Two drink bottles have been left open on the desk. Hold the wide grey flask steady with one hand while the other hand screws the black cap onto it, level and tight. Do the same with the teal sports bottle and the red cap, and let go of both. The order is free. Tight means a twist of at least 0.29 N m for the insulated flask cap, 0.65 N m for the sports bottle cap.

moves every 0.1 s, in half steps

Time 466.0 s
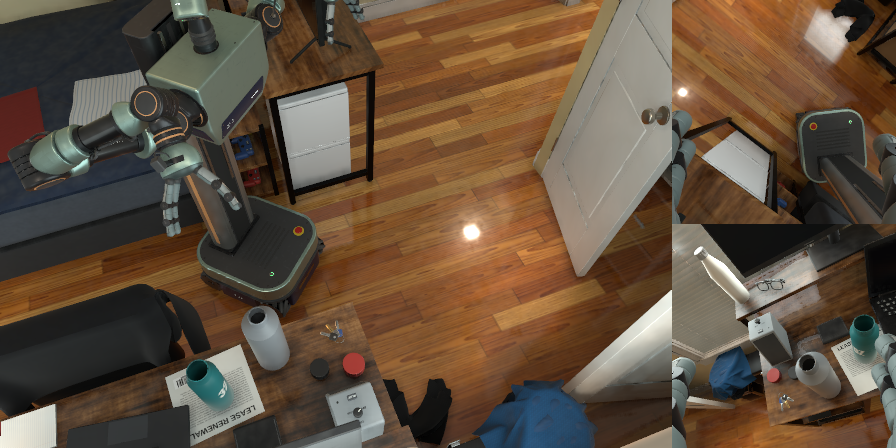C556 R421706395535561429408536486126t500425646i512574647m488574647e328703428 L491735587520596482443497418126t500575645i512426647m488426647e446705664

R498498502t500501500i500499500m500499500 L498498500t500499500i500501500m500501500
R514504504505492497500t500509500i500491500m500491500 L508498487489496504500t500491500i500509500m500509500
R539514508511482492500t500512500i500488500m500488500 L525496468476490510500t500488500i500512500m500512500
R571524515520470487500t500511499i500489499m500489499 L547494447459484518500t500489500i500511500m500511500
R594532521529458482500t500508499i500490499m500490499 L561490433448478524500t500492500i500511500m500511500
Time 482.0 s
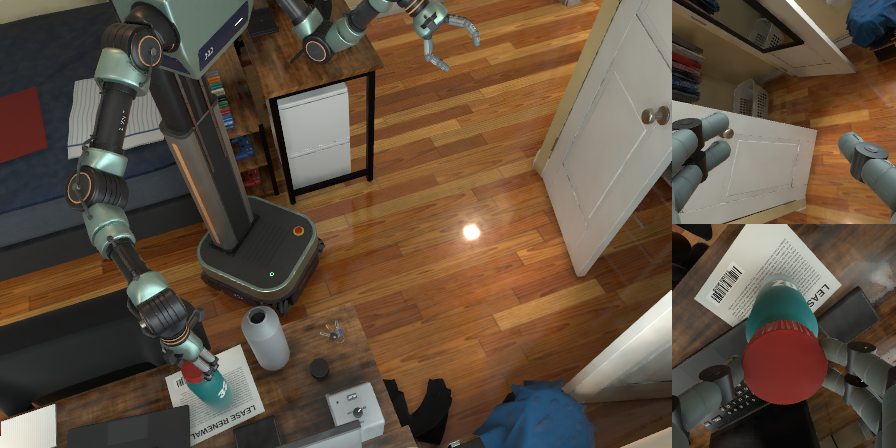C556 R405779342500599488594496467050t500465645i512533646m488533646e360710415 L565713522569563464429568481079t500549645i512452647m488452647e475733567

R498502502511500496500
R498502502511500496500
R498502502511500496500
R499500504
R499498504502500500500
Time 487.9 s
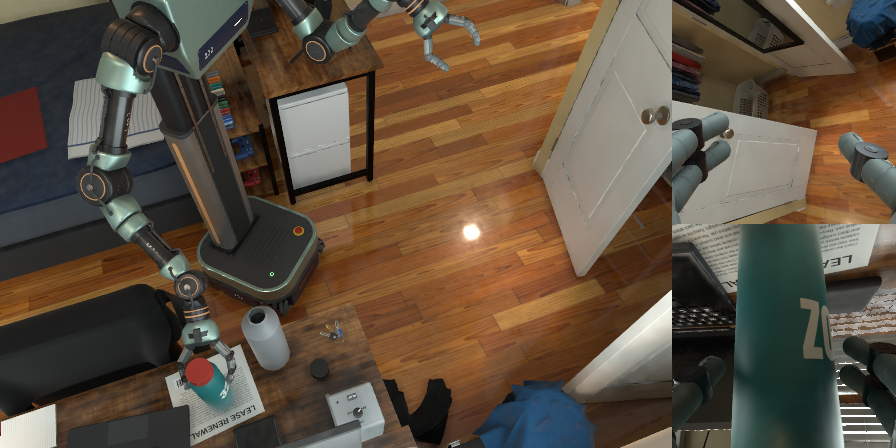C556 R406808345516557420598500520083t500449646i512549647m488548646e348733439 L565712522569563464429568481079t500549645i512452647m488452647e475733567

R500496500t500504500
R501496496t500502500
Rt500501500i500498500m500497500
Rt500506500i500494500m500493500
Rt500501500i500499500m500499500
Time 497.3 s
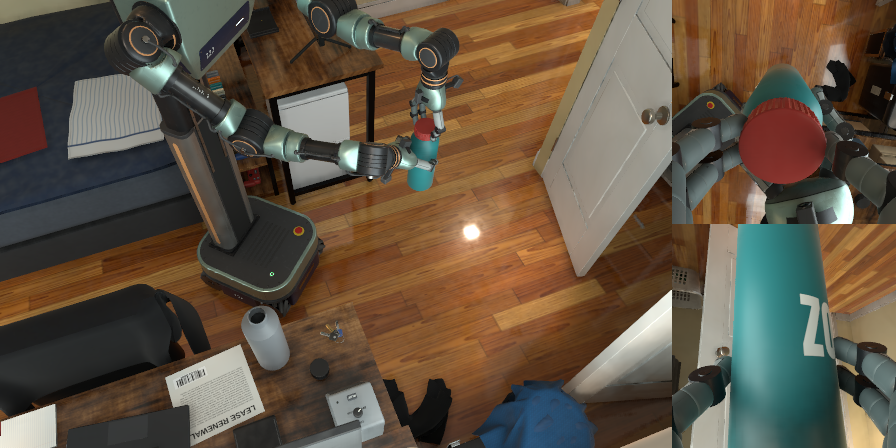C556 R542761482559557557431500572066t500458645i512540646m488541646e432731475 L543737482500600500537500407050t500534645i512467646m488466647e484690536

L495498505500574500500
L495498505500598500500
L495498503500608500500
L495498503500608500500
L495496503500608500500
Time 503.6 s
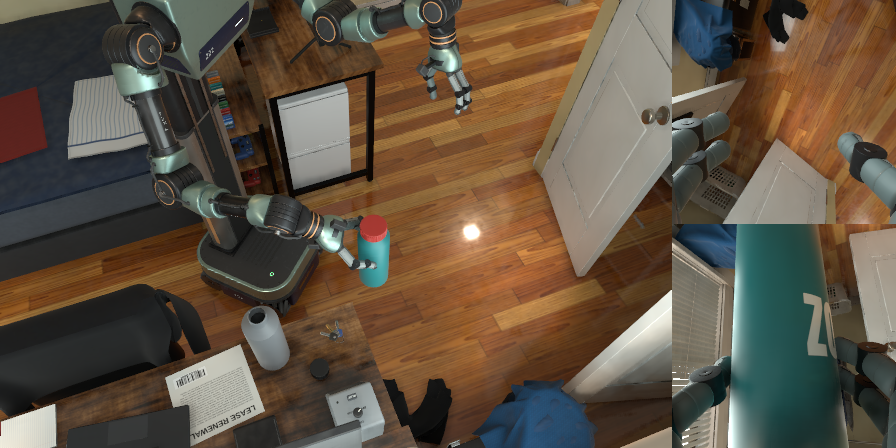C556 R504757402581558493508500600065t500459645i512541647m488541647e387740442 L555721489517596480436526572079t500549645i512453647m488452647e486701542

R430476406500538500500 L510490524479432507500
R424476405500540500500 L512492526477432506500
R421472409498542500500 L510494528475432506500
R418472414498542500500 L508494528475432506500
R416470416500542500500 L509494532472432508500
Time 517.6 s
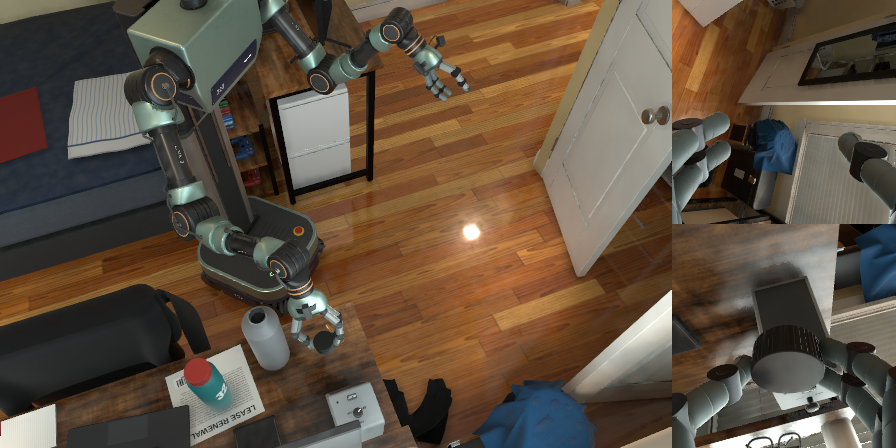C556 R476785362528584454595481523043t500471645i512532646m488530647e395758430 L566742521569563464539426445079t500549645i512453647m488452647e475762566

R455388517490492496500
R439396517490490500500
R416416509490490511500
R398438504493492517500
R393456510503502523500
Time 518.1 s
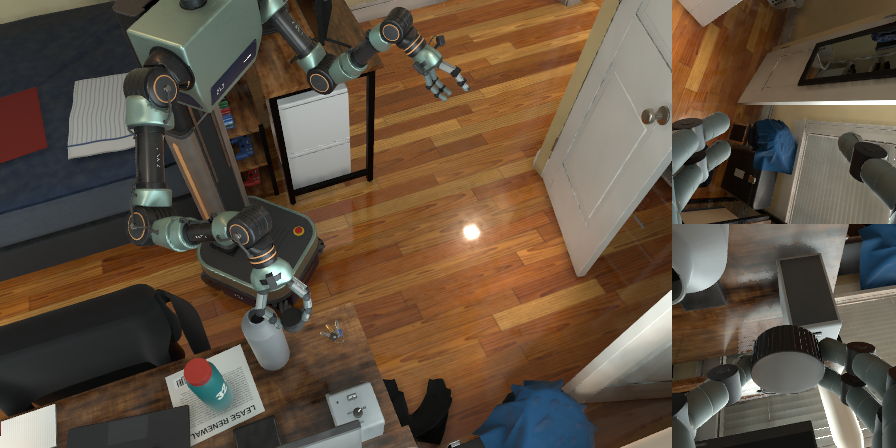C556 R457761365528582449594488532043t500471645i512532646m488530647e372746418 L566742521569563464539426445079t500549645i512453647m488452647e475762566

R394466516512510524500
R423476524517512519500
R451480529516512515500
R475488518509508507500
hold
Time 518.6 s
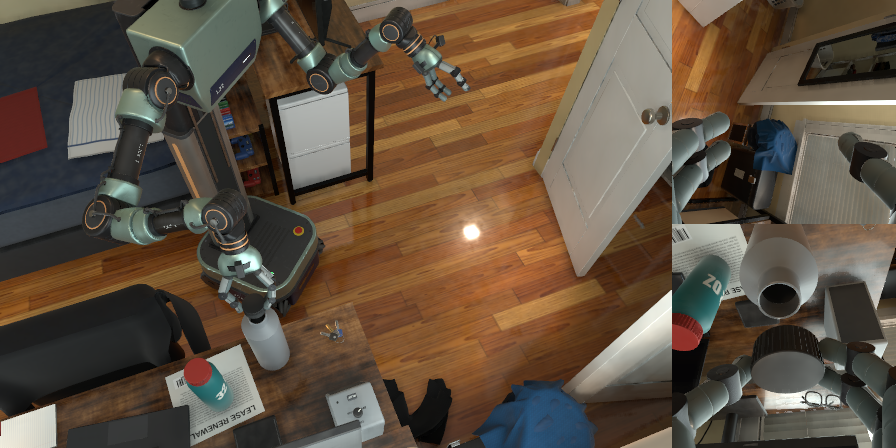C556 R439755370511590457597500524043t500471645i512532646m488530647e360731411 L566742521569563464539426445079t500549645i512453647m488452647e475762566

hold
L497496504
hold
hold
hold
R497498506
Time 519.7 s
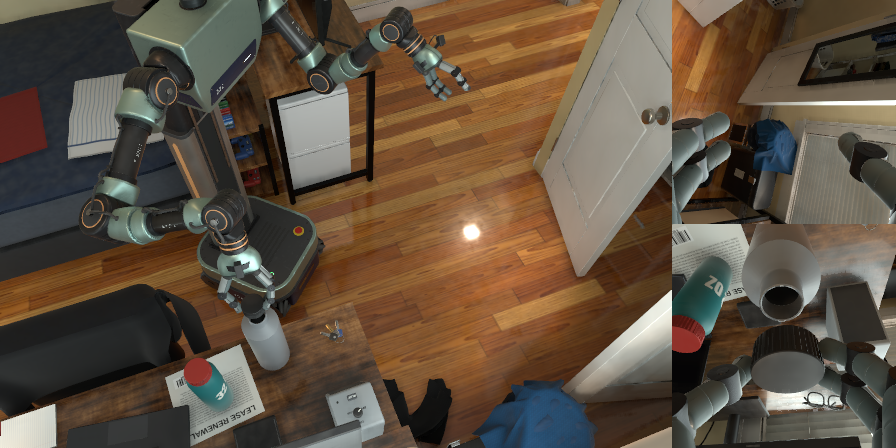C556 R439758371511589455597500523043t500471645i512532646m488530647e358729411 L566742521569563464539426445079t500549645i512453647m488452647e475762566

R491558521485500496500
R494540511492500497500
R497524506
R500510502
R498502498
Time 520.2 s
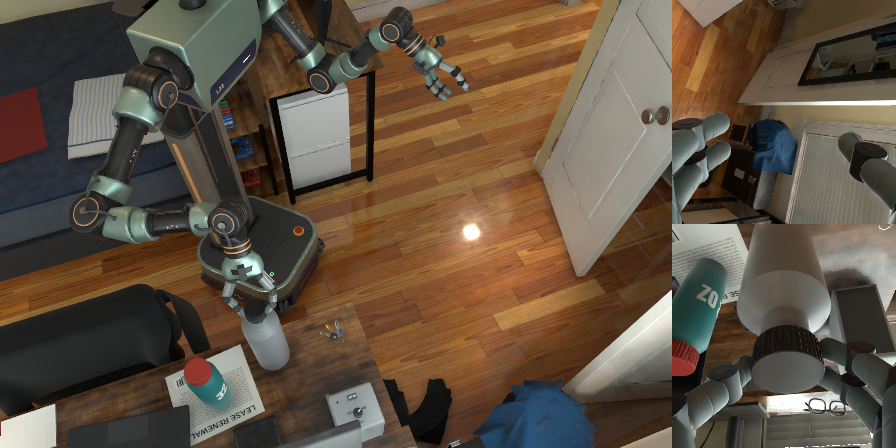C556 R438769373512585449597500523043t500471645i512532646m488530647e353731413 L566742521569563464539426445079t500549645i512453647m488452647e475762566

R499500496
R498500498
R498500500504500501500
R498500500508500501500
R498500500510500502500
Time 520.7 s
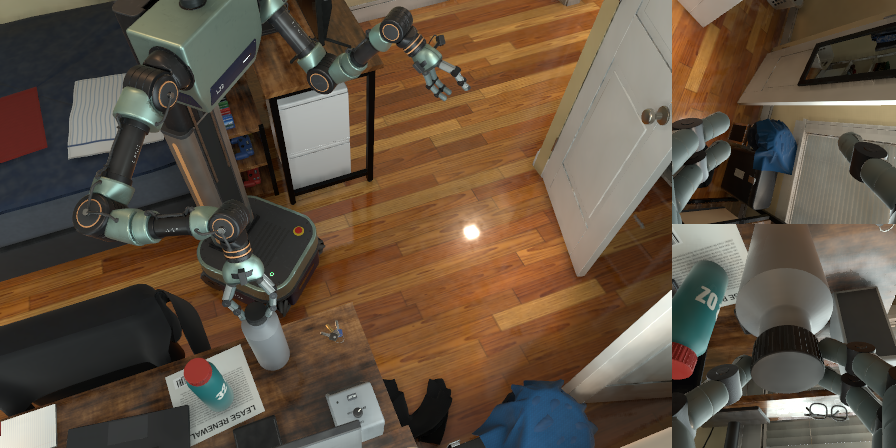C556 R438769372512587452597500523043t500471645i512532646m488530647e354732414 L566742521569563464539426445079t500549645i512453647m488452647e475762566

R498502502512500504500
R499502504512500504500
R499500504508500501500
hold
hold
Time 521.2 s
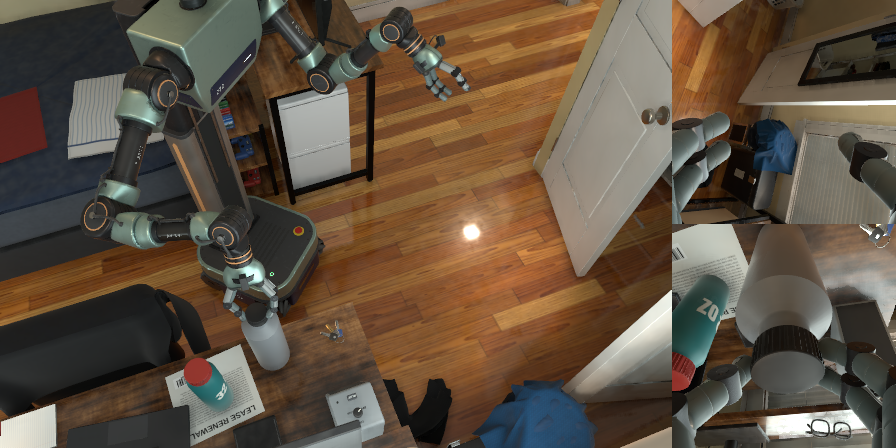C556 R438770372510591459597500523043t500471645i512532646m488530647e357735414 L566742521569563464539426445079t500549645i512453647m488452647e475762566

hold
R497500504502500500500
R497506504504500501500
R497508504
R497508504
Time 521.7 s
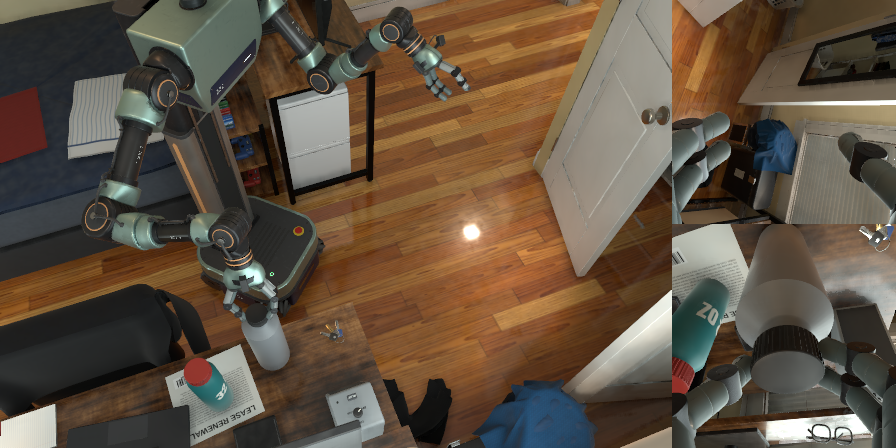C556 R438772372510592461597500523043t500471645i512532646m488530647e357736414 L566742521569563464539426445079t500549645i512453647m488452647e475762566

R497506504
R497504504
hold
hold
Rt500512497i500494499m500487497
R498496502t500504499i500498500m500495499
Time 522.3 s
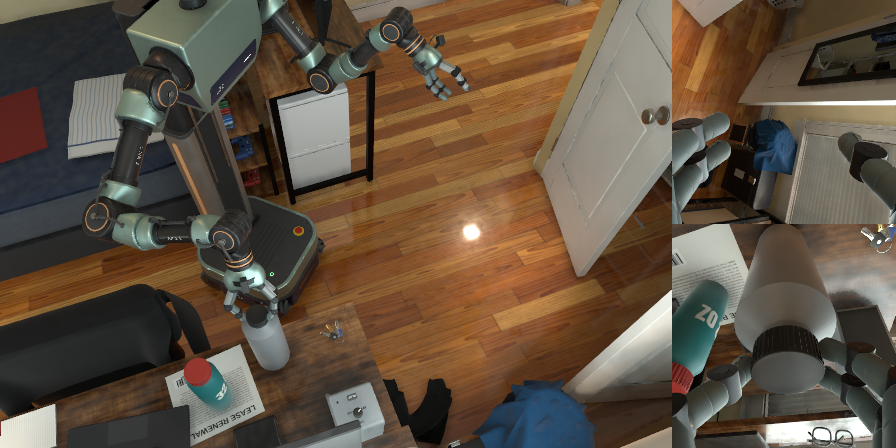C556 R438773372510592461597500523043t500471645i512532646m488530647e357736414 L566742521569563464539426445079t500549645i512453647m488452647e475762567

Rt500499500i500501500m500501500
R499492506t500498500i500502500m500502500
R499482522498508500500t500497500i500504500m500503500
R499478542494514497500t500496500i500504500m500504500
R506504568486510498500t500486500i500512500m500512500
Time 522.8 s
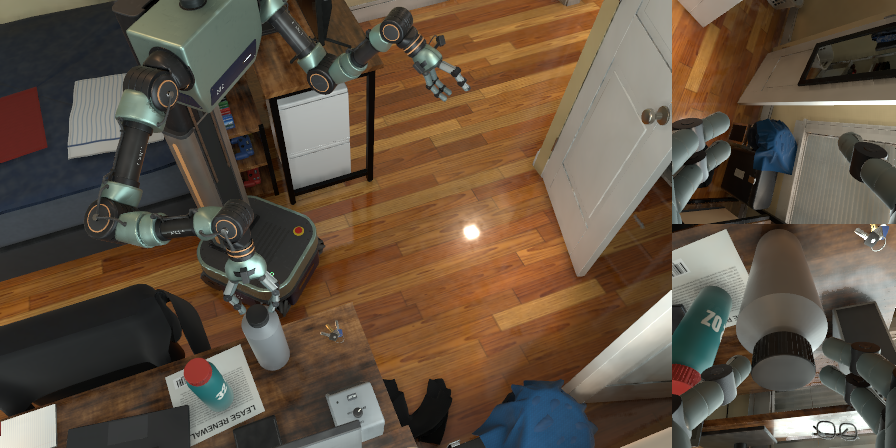C556 R438771377508590457599499517053t500466645i512536646m488535647e358737415 L566742521569563464539426445079t500549645i512453647m488452647e475762566

R508532588478502499500t500479500i500519501m500518500
R511536585471490502500t500478500i500525501m500524500
R508528568469482503500t500474500i500524500m500524500
R503518545469484507500t500482500i500516499m500517499
R500514526468490509500m500510499
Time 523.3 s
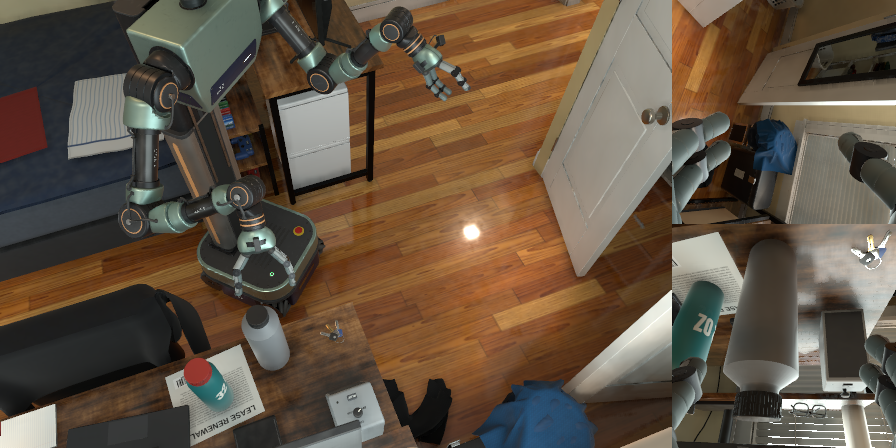C556 R441779394511576436596508526118t500432646i512567647m488566647e361763436 L566742521569563464539426445079t500549645i512453647m488452647e475762566

R497518508468502507500t500496500
R493528495471518504500
R495546493475536494500
R503558496478548482500
R508554501483544479500t500501500
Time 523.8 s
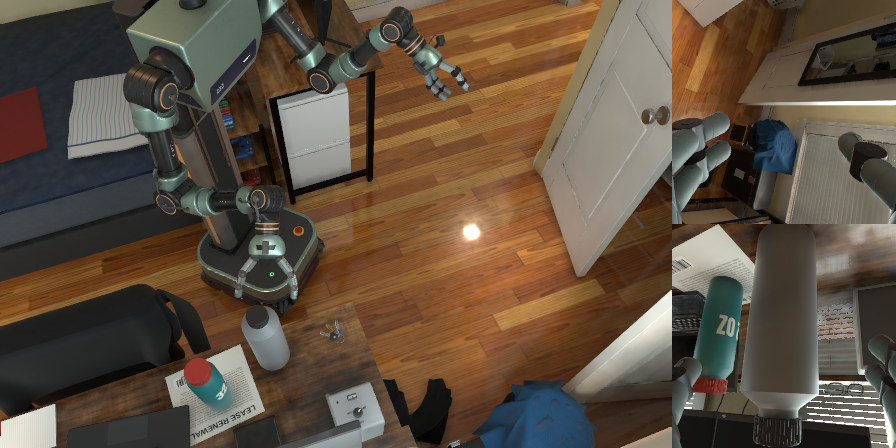C556 R441790393494561421600506497122t500429646i512569646m488569647e372779465 L566742521569563464539426445079t500549645i512453647m488452647e475762566

R509540507487530482500
R503520505493516491500
hold
R498500500
hold
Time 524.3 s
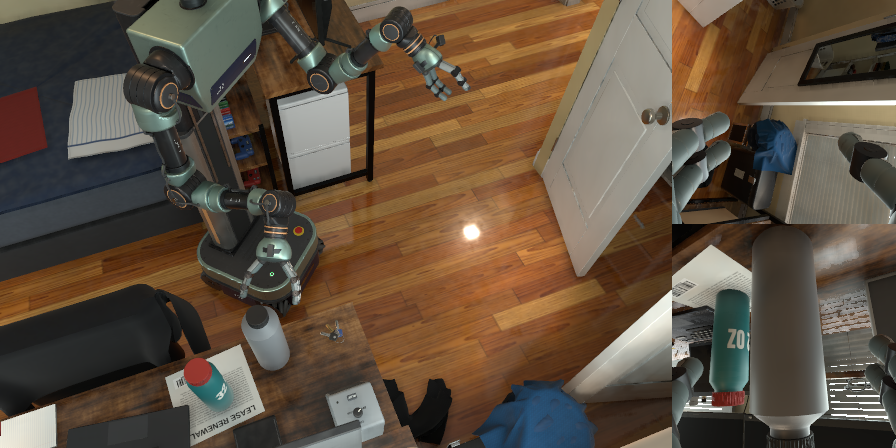C556 R441794394489558419599500487121t500430646i512569646m488569647e377781472 L566742521569563464539426445079t500549645i512453647m488452647e475762566

hold
hold
hold
R500498500
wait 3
R494510475t500504500i500495500m500495500
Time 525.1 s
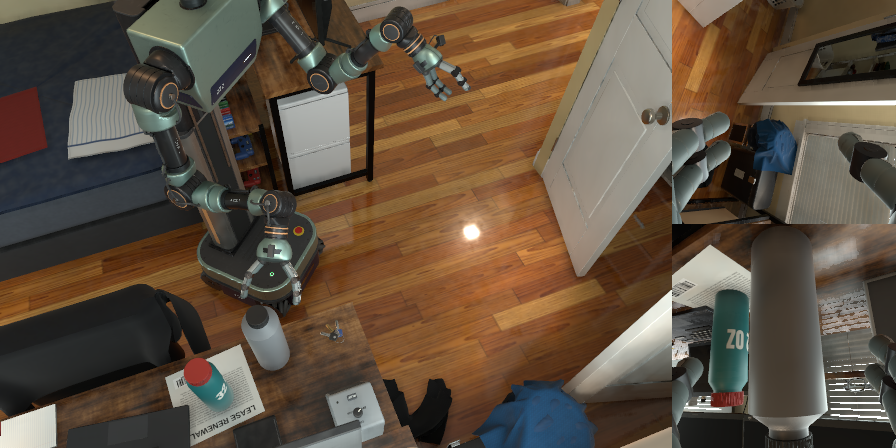C556 R442794394489558419599501487121t500430646i512569646m488569647e377781472 L566742521569563464539426445079t500549645i512453647m488452647e475762566

R492522448
R490526432t500504500i500495500m500495500
R489524427500500498500i500495500m500495500
R490516436t500502500i500496500m500496500
R491510452t500502499i500497500
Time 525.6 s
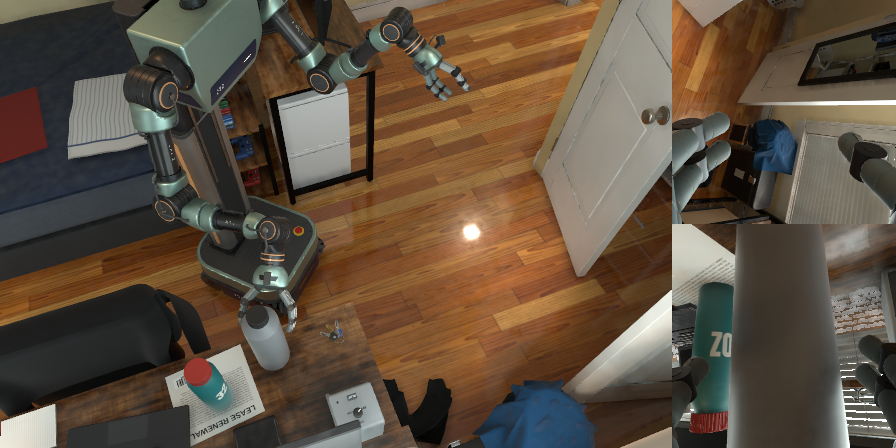C556 R440801376489558419599500487108t500436646i512561647m488561647e373776456 L566742521569563464539426445079t500549645i512453647m488452647e475762566

R494502475t500503499
R497498493t500501500
Rt500503501i500496501m500496501
Rt500502500i500499500m500499500
Rt500505500i500496500m500497500 Lt500496500i500504500m500503500
Ri500496500m500496500 Li500502500m500502500
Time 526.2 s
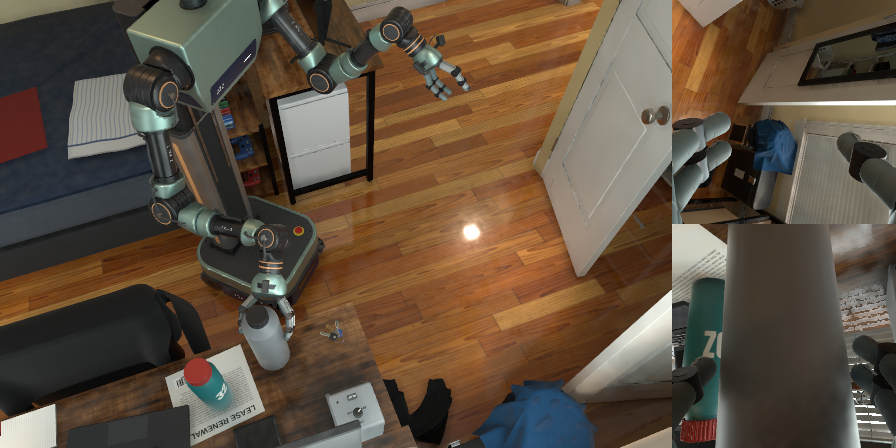C556 R439802373489558419599500487098t500442646i512557647m488557647e373775453 L566742521569563464539426445076t500547645i512454647m488453647e475762566

Rt500503500i500496500 Lt500489500i500507500m500507500
Rt500503500i500496500m500496500 Lt500499500i500501500m500501500
Rt500503500i500496500m500496500 Lt500492499i500508499m500508499
Rt500503500i500496500m500496500 Lt500504500i500499500m500500499
Rt500503500i500495500m500496500 Li500498500m500499500
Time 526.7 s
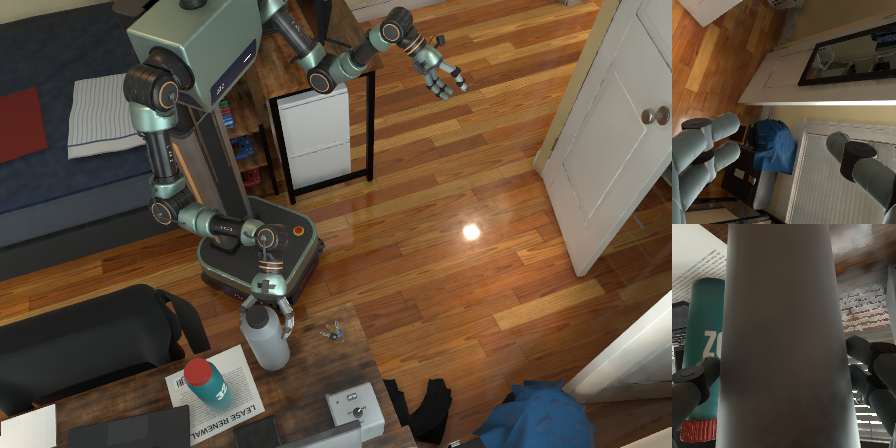C556 R439802373489558419599500487088t500446646i512551647m488552647e373775453 L566742521569563464539426445065t500541645i512459647m488459646e475762566

Rt500503500m500496500
Rt500503500i500501500m500501500 L498498502t500502500
Rt500504500i500501500m500501500
Rt500505500i500494500m500495500
Rt500516500i500485500m500486500
Rt500526498i500477499m500478499
Rt500527497i500478498m500478498
R500494502t500528496i500477498m500477498
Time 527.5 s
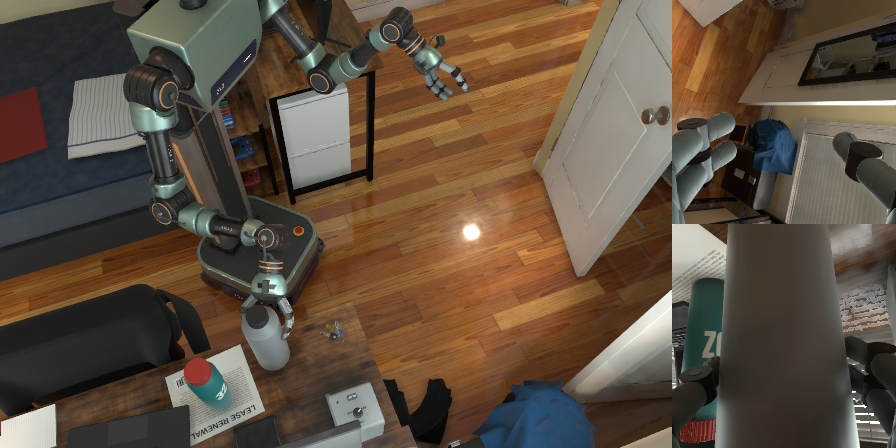C556 R439802373489558419599500487081t500450646i512549647m488549647e373775453 L566742521569563464539426445071t500545645i512457647m488457647e475762566

R512474504500492500500i500477498
R527452506498482500500
R558442515498464500500
R589442528500444500500
R603454540500436500500
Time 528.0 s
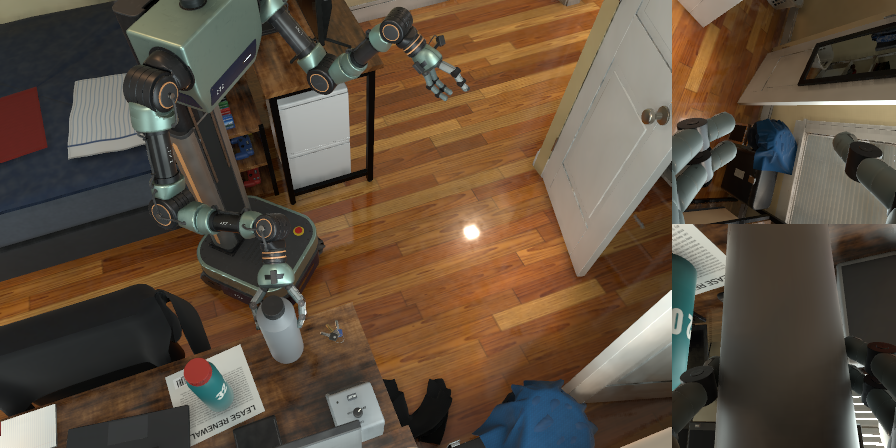C556 R452792376511558419599500513081t500450646i512548647m488549647e373775452 L566742521569563464539426445071t500545645i512457647m488457647e475762566

R607466551498434498500
R603476563498434498500
R598480570500434498500
R594484582500432498500
R587488589500434498500
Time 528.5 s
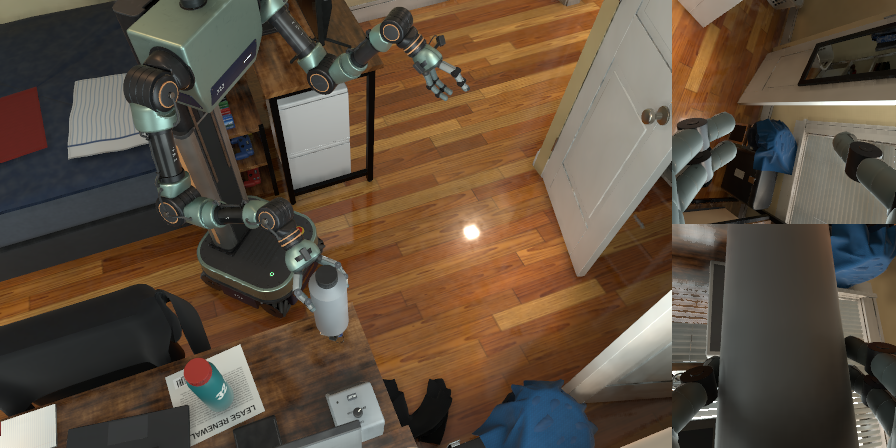C556 R481786393556558440573500568081t500450646i512548647m488549647e377776455 L566742521569563464539426445071t500545645i512457647m488457647e475762566

R578490595500434500500
R571492602500434498500
R562494605500436498500
R556496608500436498500 L498500500502500502500
R550498609500436498500 L498506486506502513500
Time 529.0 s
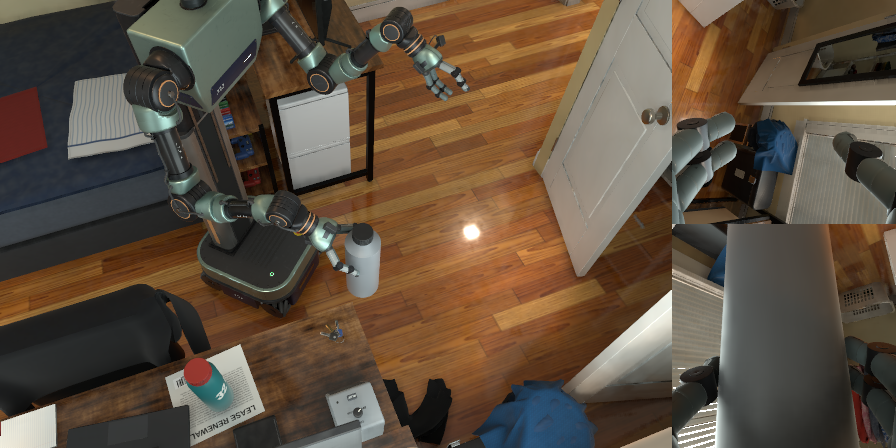C556 R500786420580558481522501597081t500450646i512548647m488549647e384778460 L566742521568564464539427445071t500545645i512457647m488457647e476762566

R545500614502434498500 L495514467512506528500
R540504618502432500500 L487518443520510542500
R538508617502432500500 L477522428524516550500
R541512614502434498500 L469520426526518551500
R547514611502436498500 L464518432525518546500
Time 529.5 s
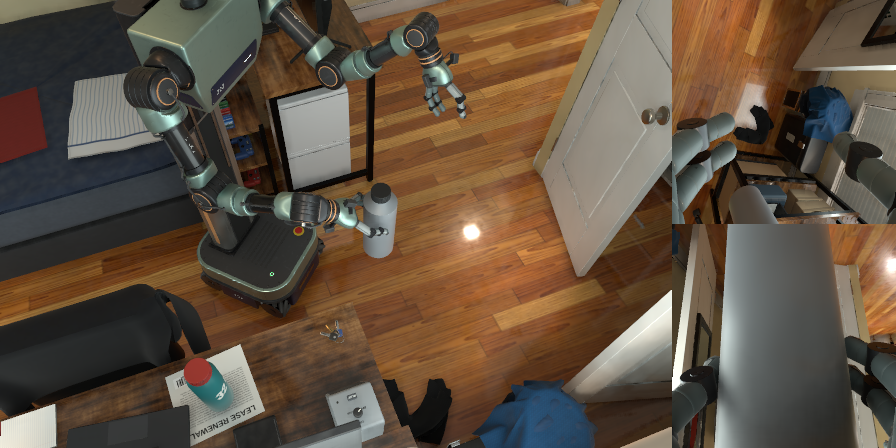C556 R513789452576558531462500592081t500450646i512548647m488549647e399777467 L561749505534590473555458428071t500545645i512457647m488457647e485743552

R561514603500444500500 L459518437524516540500
R576514595500454500500 L457518439523516536500
R583512580502470500500 L454516442520514527500
R584508568502482500500 L450514444521514520500
R574504556500490500500 L451510450520512511500
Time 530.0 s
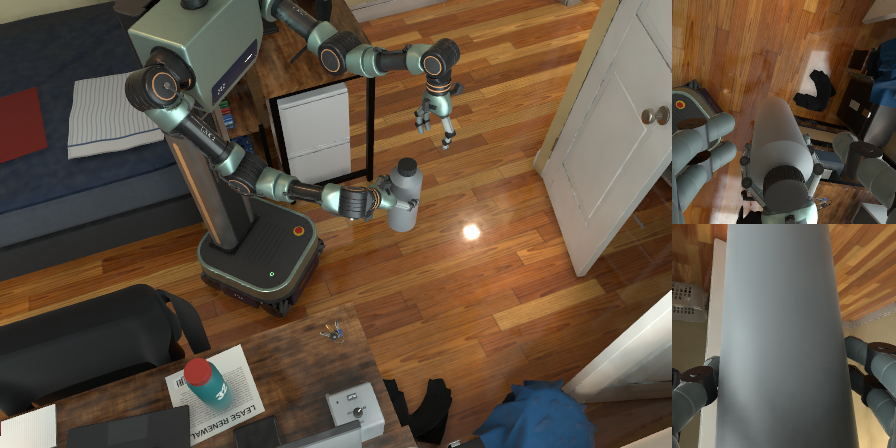C556 R533794475560557556431500573081t500450646i512548647m488549647e424766473 L549754489503600492552492415071t500545645i512457647m488457647e487721540

R556500543 L458504461515510504500
R534496530 L469502477510506502500
R514494514
hold
hold
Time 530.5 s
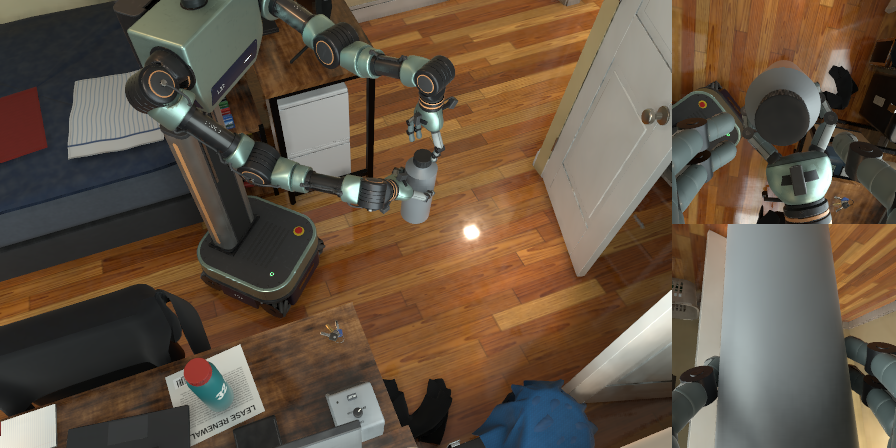C556 R542794482558557557430500571081t500450646i512548647m488549647e432759474 L544755483500600501548500412071t500545645i512457647m488457647e485713535

hold
hold
hold
L491496505
hold
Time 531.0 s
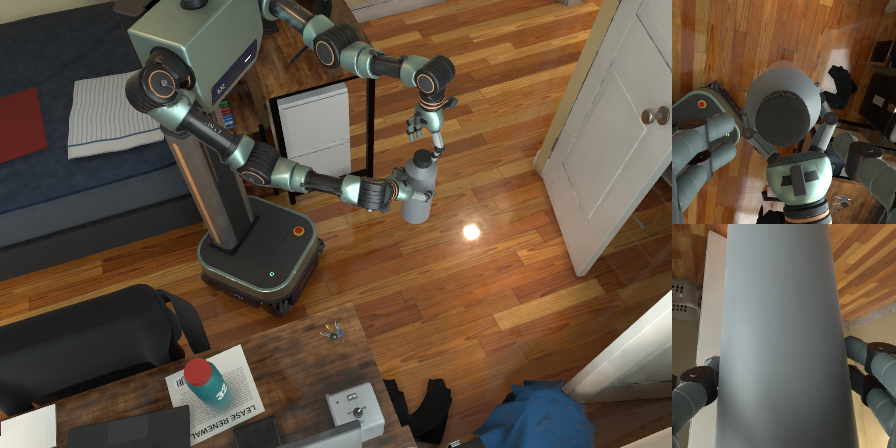C556 R542794482559557557430500572081t500450646i512548647m488549647e432760475 L543755483500600500548500412071t500545645i512457647m488457647e485714536

L493498505
hold
hold
L497522504t500496500i500504500m500504500
L499546504t500494500
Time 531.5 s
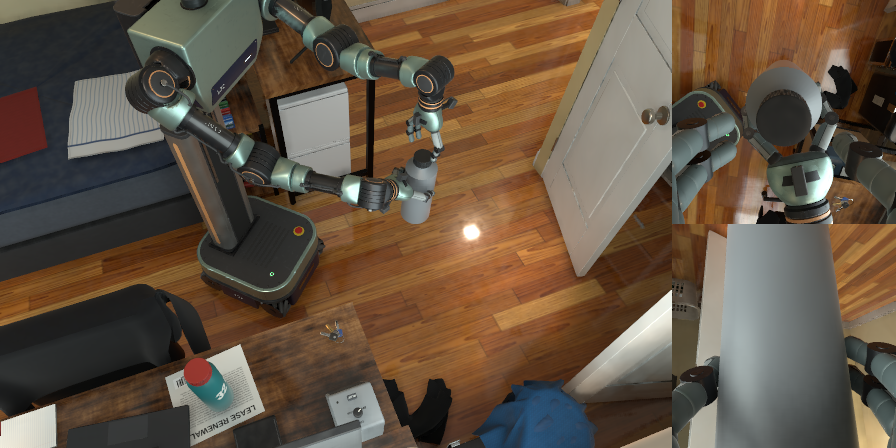C556 R542794482559557557430500572081t500450646i512548647m488549647e432760474 L543757483500600500548500412070t500544645i512457647m488457647e485715536

L499550504t500497500i500503500m500503500
L499540504t500493499i500505499m500505499
L495524503t500501500i500501500m500501500
Lt500501500
hold
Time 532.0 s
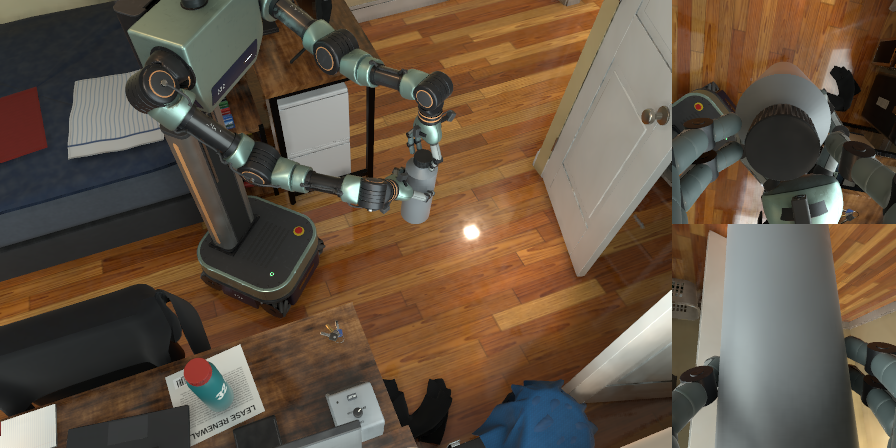C556 R542794482559557557430500572081t500450646i512548647m488549647e432760474 L544767483500600500548500412061t500540645i512461647m488461647e485718536

hold
Lt500496500i500504500m500504500
Lt500495500i500505500m500505500
Lt500495500i500505500m500505500
Lt500495500i500505500m500505500
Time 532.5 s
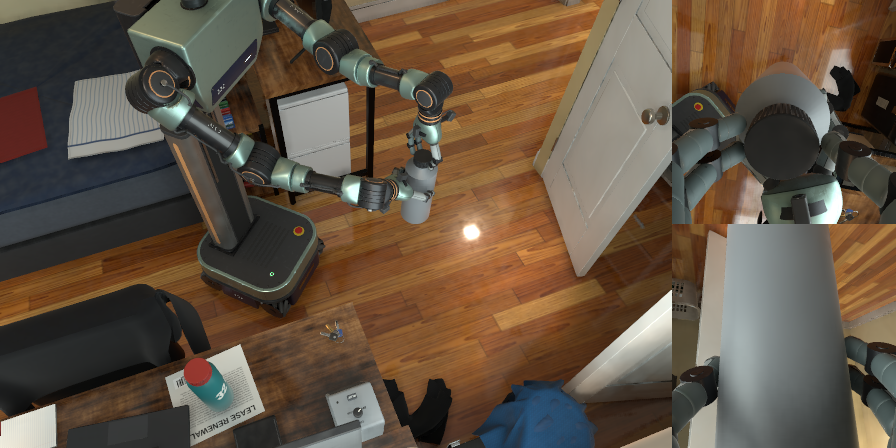C556 R542794482559557557430500572081t500450646i512548647m488549647e432760475 L544767483500600500548500412053t500536645i512465647m488465647e485718536

Lt500495500i500505500m500505500
Lt500495500i500505500m500505500
Lt500495500i500505500m500506500
Lt500499500i500501500m500501500
Lt500490498i500508498m500508498
Lt500480494i500515496m500515496
L495498505500504500500t500473491i500520494m500521494
L495498505500522500500
